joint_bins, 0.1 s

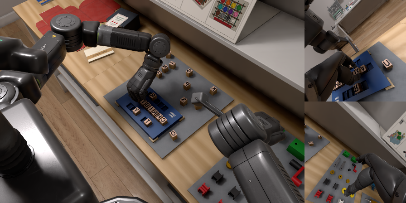R joints 132 59 -111 128 -103 74 -109, 434 -211 1032, 0 0 -100, 100 0 0, 96, tips 15 -12 123, 21 106 124, 4 106 125, -13 107 122, -28 104 102. L joints 88 39 -98 85 114 -104 -132, 406 227 833, -3 0 -100, 100 1 -3, 8, tips 16 -31 124, 15 -63 126, 7 -45 63, -10 -43 56, -22 -42 51. Torso joints 249. Base. Camera 115 -338 1612, 32 52 -79, 77 -63 -11

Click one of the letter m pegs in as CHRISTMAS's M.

128 128 128 128 128 128 128 255 128 128 128 128 128 128 128 128 128 128 128 128 128 128 128 128 128 128 128 128 128 128 0 130 118 122 130 138 122 128 128 128 128 128 130 128 128 128 128 128 128 128
